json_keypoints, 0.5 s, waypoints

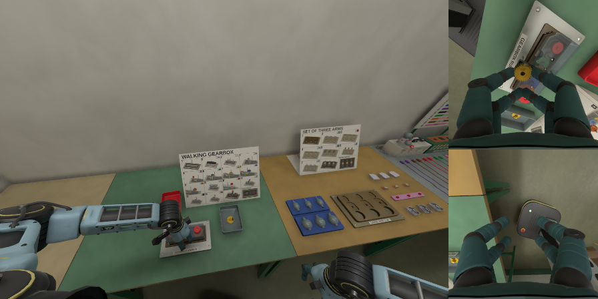R 262 -255 129, -1 0 -100, -95 -32 1, 41, tips 19 -29 131, 19 28 131, -19 28 131, -19 -29 131. L 332 227 92, 4 -3 -100, 68 73 0, 21, tips 19 18 130, 19 -20 131, -19 -5 127, -19 4 126. Base. Camera 136 17 780, 74 15 -66, 20 -98 0
{"right": {"points": [262.3, -254.7, 248.5, 290.6, -244.9, 128.3, 232.6, -264.4, 128.7], "thumb": [18.8, -29.0, 131.3], "index": [18.6, 28.4, 130.8], "middle": [-18.6, 28.4, 131.2], "ring": [-18.6, -29.1, 130.6]}, "left": {"points": [326.7, 230.5, 212.0, 345.6, 241.6, 92.3, 317.5, 211.6, 92.1], "thumb": [18.8, 17.8, 130.2], "index": [18.6, -19.5, 130.6], "middle": [-18.6, -5.5, 126.7], "ring": [-18.6, 4.0, 126.4]}, "base": [0.0, 0.0, 0.000]}

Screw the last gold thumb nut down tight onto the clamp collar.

{"right": {"points": [261.3, -256.0, 248.5, 290.5, -245.5, 128.6, 232.2, -264.8, 128.4], "index": [18.6, 29.1, 130.8], "middle": [-18.6, 29.1, 131.2], "ring": [-18.6, -28.7, 130.7]}, "left": {"points": [320.9, 226.5, 212.1, 335.4, 224.5, 92.2, 309.7, 217.0, 92.2], "thumb": [18.7, -12.6, 114.2], "index": [18.6, 23.5, 101.2], "middle": [-18.6, 23.7, 104.4], "ring": [-18.6, -24.5, 104.0]}, "base": [-0.4, -1.2, 0.000]}
